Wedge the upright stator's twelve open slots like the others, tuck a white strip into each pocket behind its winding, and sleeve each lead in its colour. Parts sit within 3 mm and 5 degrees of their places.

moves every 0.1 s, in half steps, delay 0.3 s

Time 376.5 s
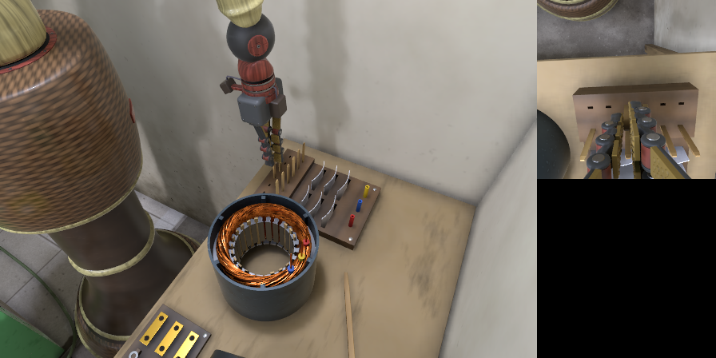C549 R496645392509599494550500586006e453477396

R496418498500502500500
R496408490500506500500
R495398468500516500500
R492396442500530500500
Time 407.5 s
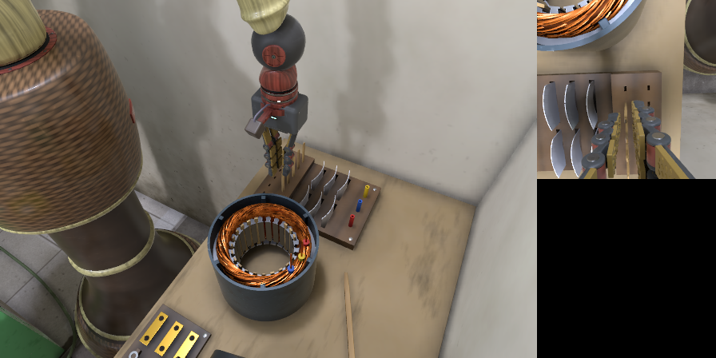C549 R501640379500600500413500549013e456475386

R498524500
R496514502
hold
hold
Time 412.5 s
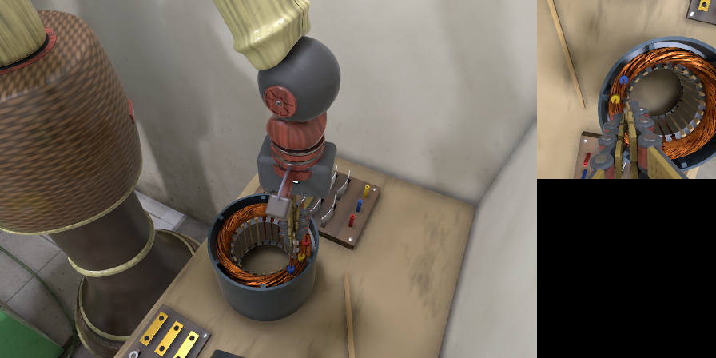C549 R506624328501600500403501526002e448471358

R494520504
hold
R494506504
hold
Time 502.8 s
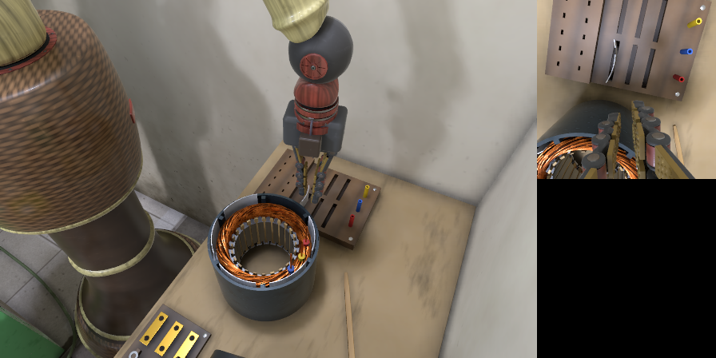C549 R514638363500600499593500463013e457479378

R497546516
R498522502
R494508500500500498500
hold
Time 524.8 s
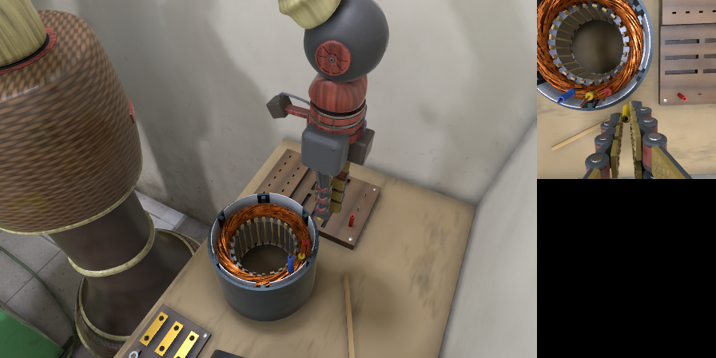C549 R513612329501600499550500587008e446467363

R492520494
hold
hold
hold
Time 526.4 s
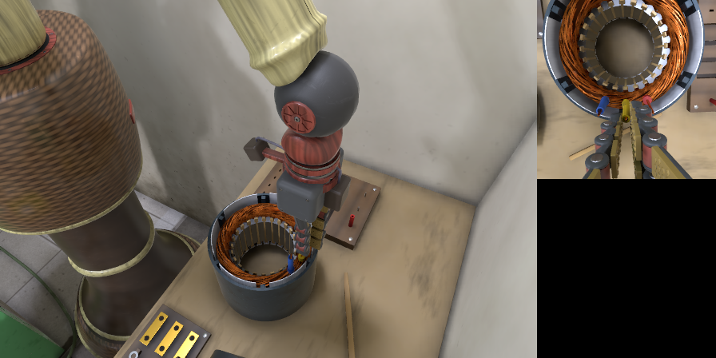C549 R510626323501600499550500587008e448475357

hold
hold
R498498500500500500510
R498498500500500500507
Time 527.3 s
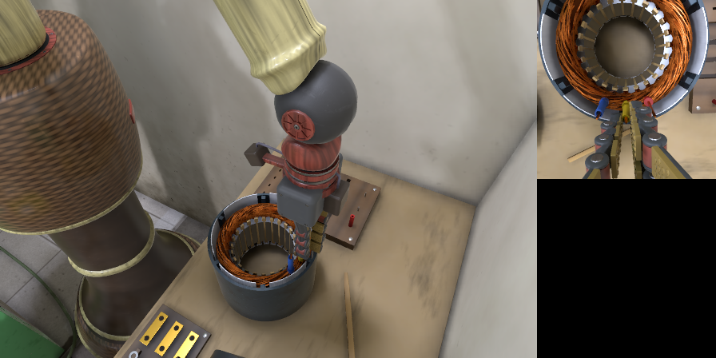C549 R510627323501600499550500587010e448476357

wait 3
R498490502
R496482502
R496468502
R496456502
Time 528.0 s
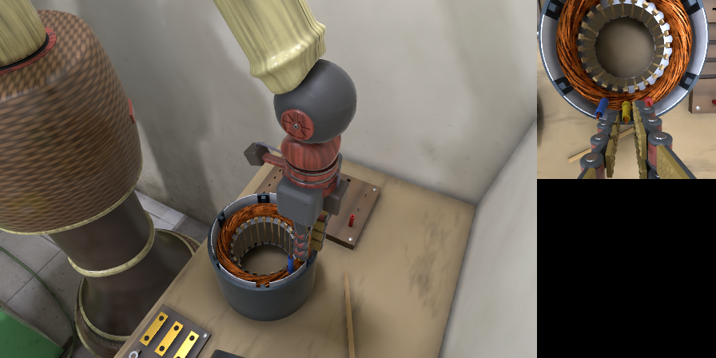C549 R510627323501600499550500587015e448475357

R502432504
R506418512
R527426535
R548454560502500500505
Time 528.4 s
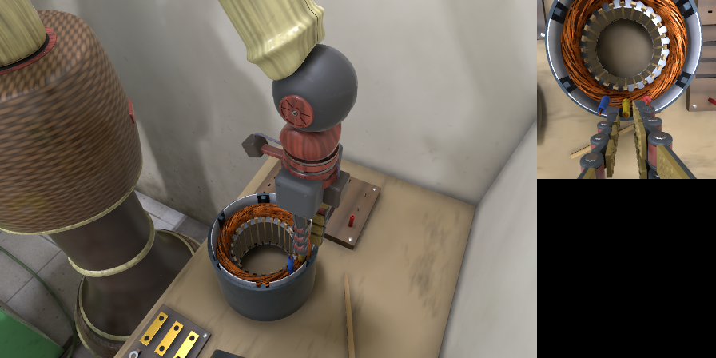C549 R510620323501600499550500587015e445470359

R561510574
R565556575
R561586574
R559590570500500500500
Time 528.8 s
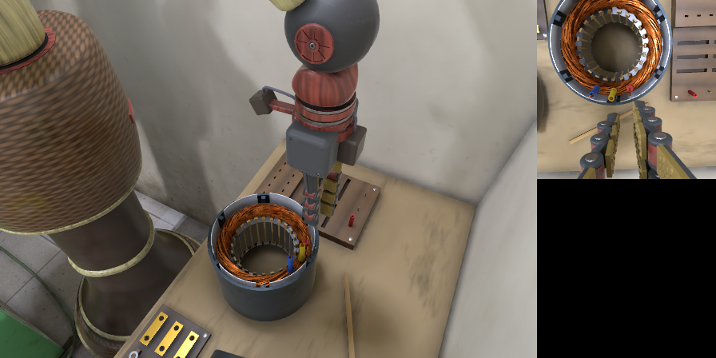C549 R519609333501600499550500587015e447466365

R557592570
R553594568
R546600558
R532602543
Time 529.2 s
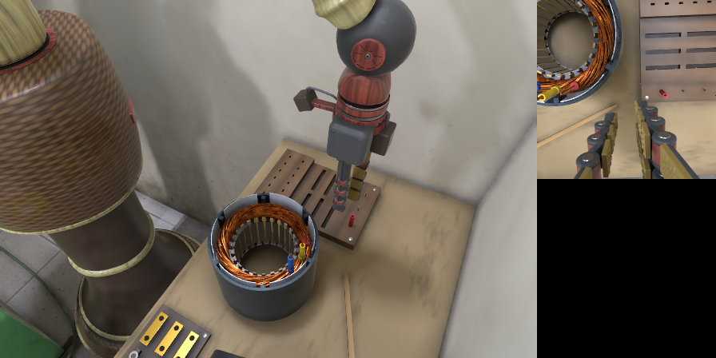C549 R531627347500600499550501587020e460481371

R517584525
R508558510
R500526502
R496508500
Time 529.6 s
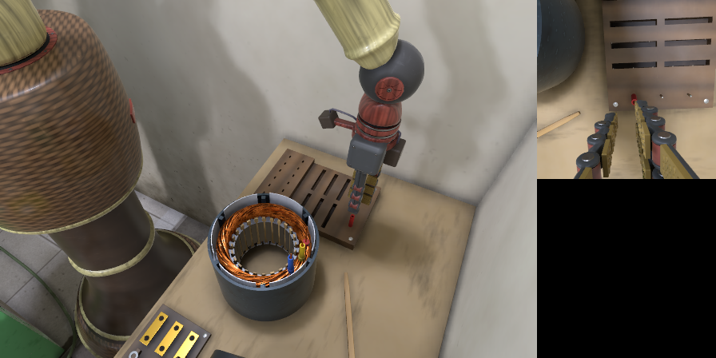C549 R539645356499600500550501587020e469497374

R496498500
hold
hold
R498510500
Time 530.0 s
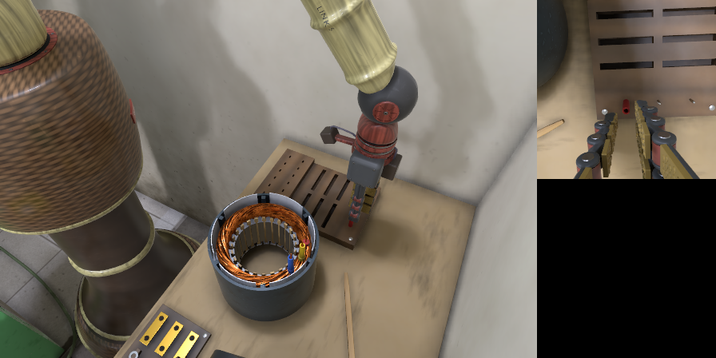C549 R539650357500600500550500587020e470500374

R498520502
R496528502
R498524502
R496516500
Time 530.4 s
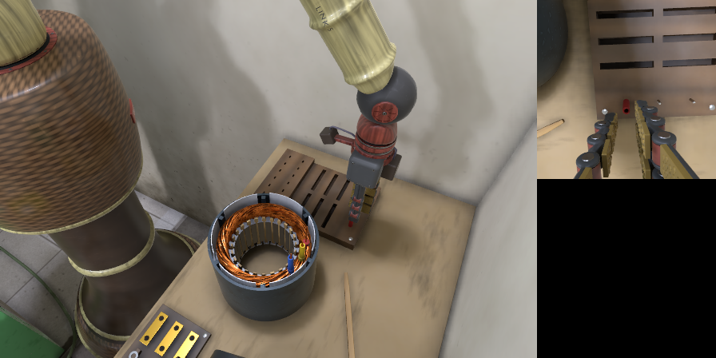C549 R539653357500600500550500587020e471502374

hold
hold
R496496502500500498480
hold
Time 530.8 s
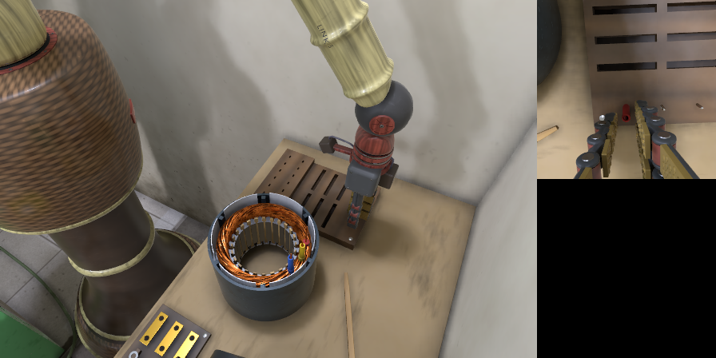C549 R539656357500600500550500587020e472505374

hold
hold
hold
hold
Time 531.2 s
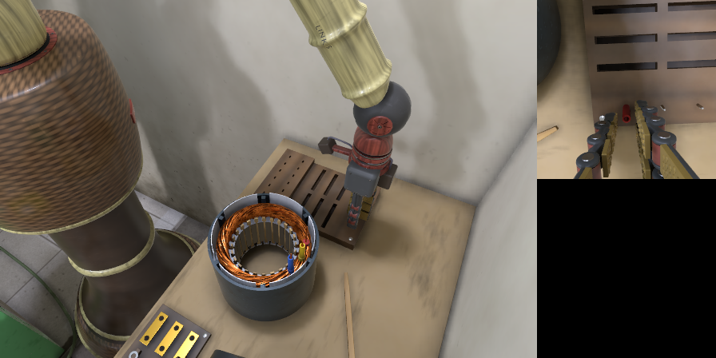C549 R539656357501600500550500587020e471505374

hold
hold
hold
hold
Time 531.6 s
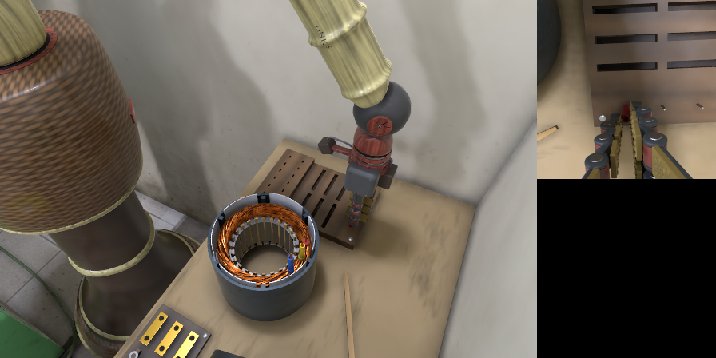C549 R539656357501600500550500587008e471505374

R498478502
R496456500
R494430498
R484418491
R471408475
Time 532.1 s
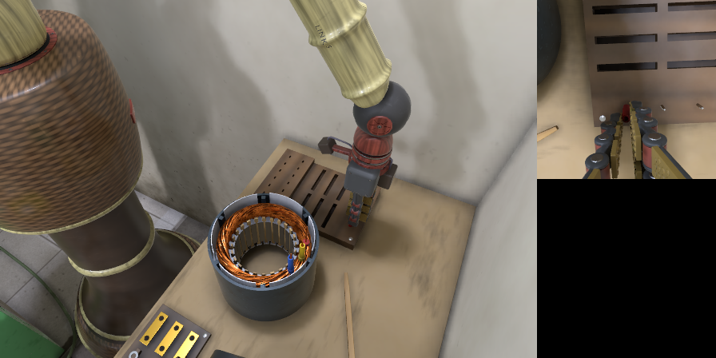C549 R539654357501600500550500587008e470501374

R454404458500500502500
R440408446
R432416437
R428420435
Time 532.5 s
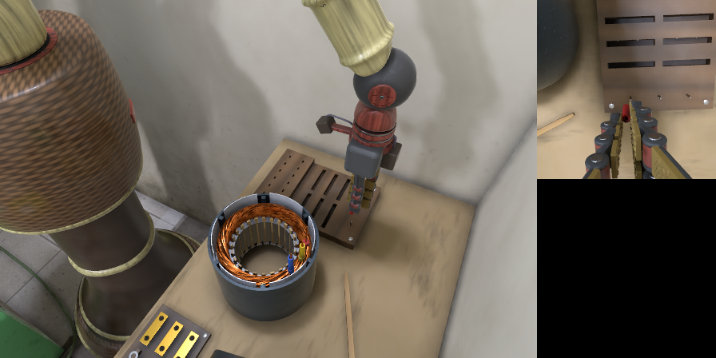C549 R534636352502600500550499587008e463486372

R428422435
R432424437
R436434442
R454468458
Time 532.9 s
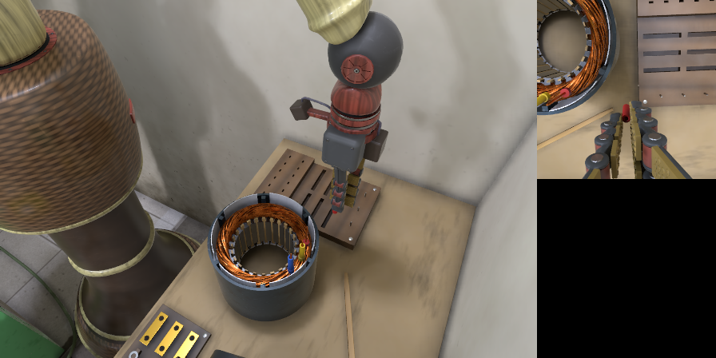C549 R523621341502600500550499587008e451472367

R475504479
R490520496
R498510500498500502500
hold
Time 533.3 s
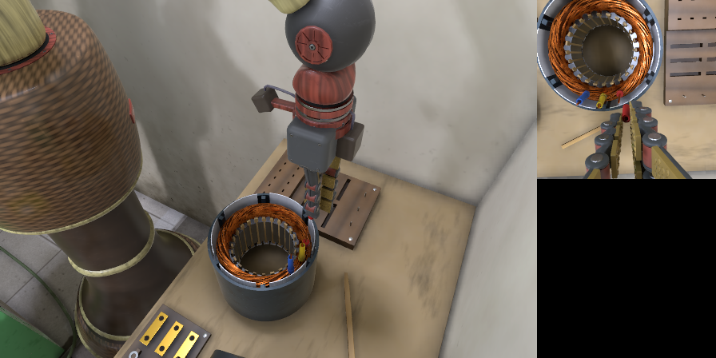C549 R512611331501600500550499587008e445466363

hold
hold
hold
R498500500
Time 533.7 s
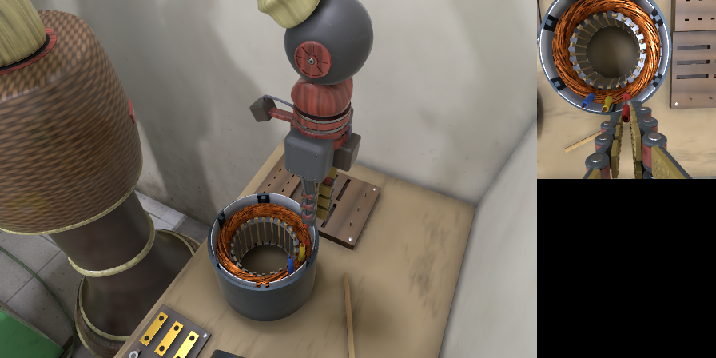C549 R512614330500600499550501587008e445467363

R498504498502500498500
R498512500
R496522500
R496540502
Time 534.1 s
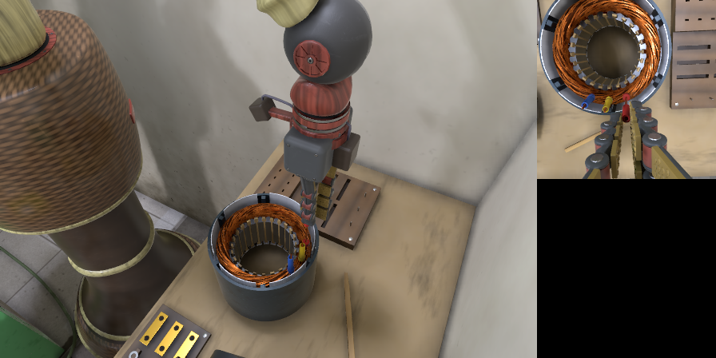C549 R512614330500600499550500587008e445467363

R496554502
R498550502
R498534500
R498514500
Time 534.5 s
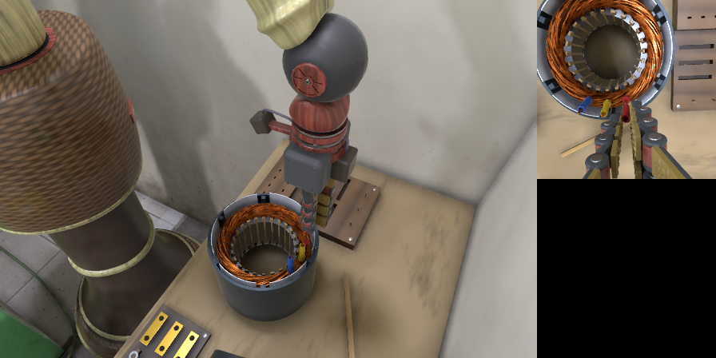C549 R512622330501600500550500587008e448472361

hold
hold
hold
R496498502500500500510
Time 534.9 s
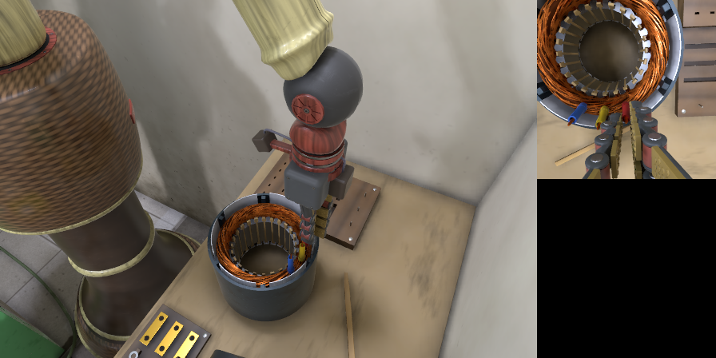C549 R512627330501600500550500587008e450475360

R496496502500500500507
hold
hold
hold
R498498500
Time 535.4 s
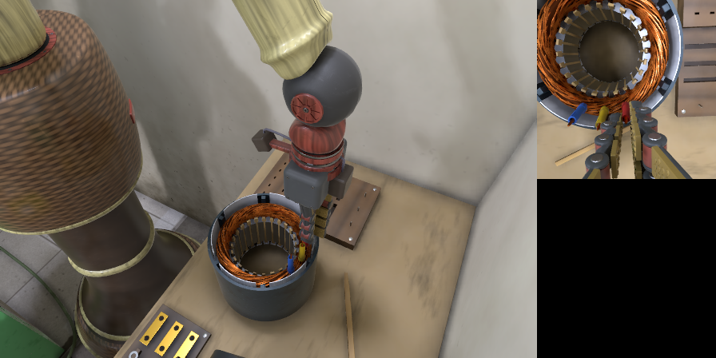C549 R512627330501600500550500587013e450475360

hold
hold
hold
R496492502
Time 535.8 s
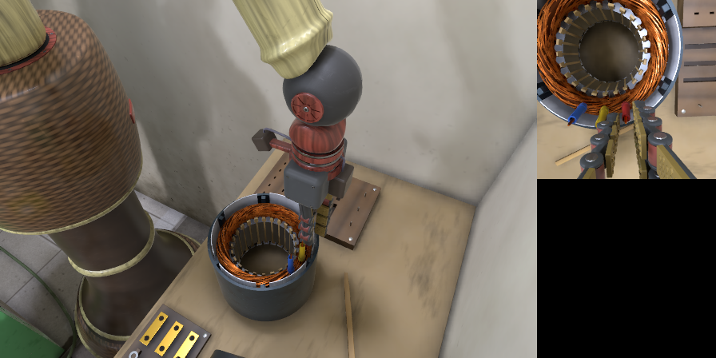C549 R512627330501600500550500587015e450475360

R496482502
R498468502
R494452502500500500540
R482426505500500500540
R461406513500500500540
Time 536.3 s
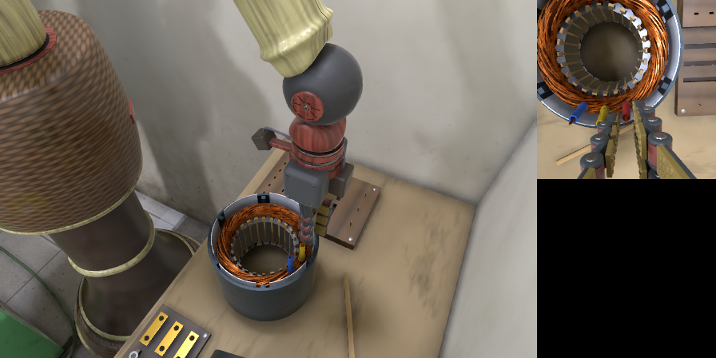C549 R512624330501600500550500587015e449473361

R429414521500500500540
R401440530500500500540
R387462534500500502540
R391470532500500502540
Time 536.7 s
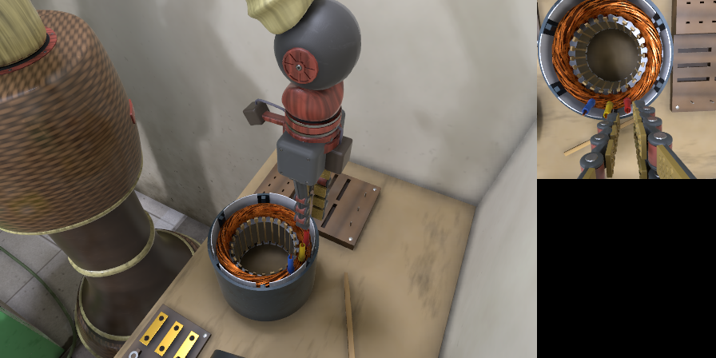C549 R506608332501600499550500587019e439460365

R415478525502500502540
R441488518502500502540
R472494509500500502540
R488498504500500502540
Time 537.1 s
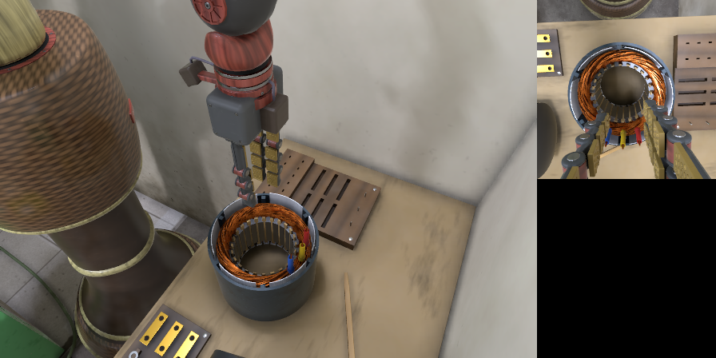C549 R485602338502600499550500587052e425450370

R496498502500500502540
R496498502500500500540
R498498502500500500540
R496498502500500500535
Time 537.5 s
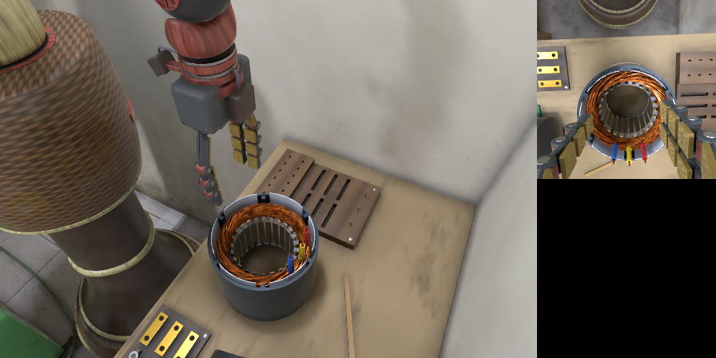C549 R482601339501600499550500587083e423448371

hold
hold
hold
hold
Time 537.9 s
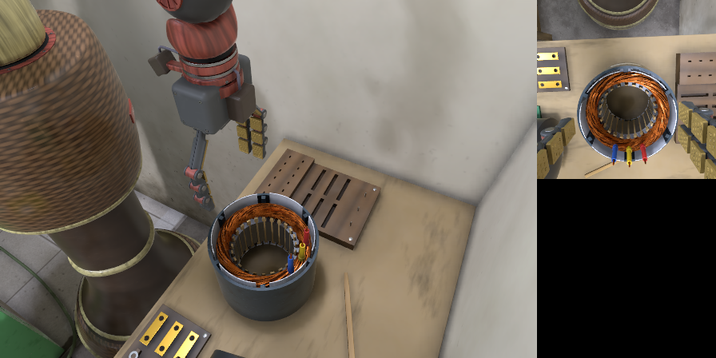C549 R482601339501600499550500587123e423448371

hold
hold
hold
hold
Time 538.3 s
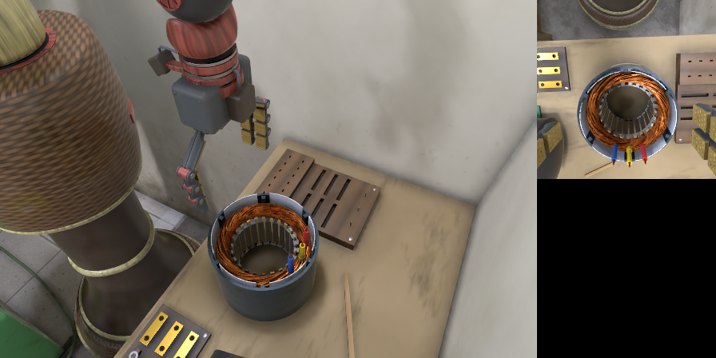C549 R482601339501600499550500587132e423448371

hold
hold
hold
hold
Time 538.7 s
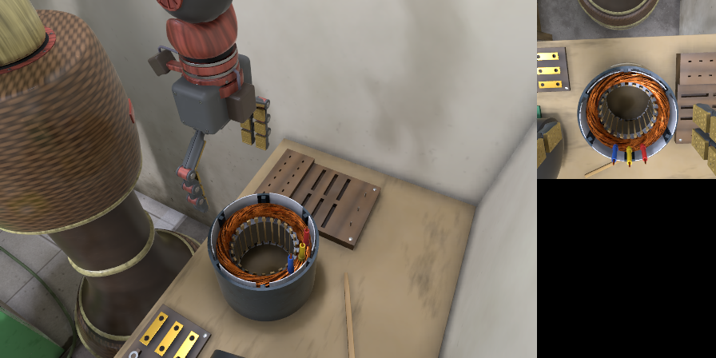C549 R482601339501600499550500587132e423448371

hold
hold
hold
hold
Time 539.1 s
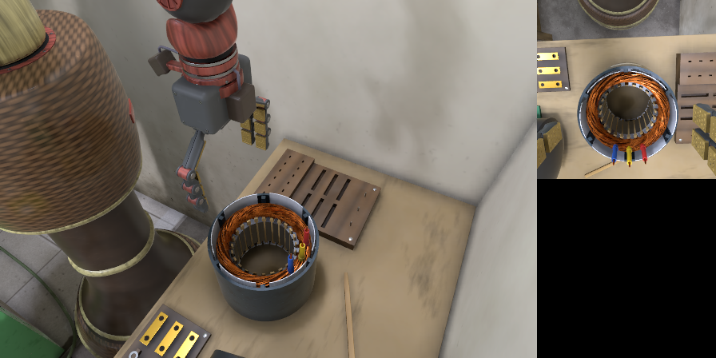C549 R482601339501600499550500587132e423448371

done
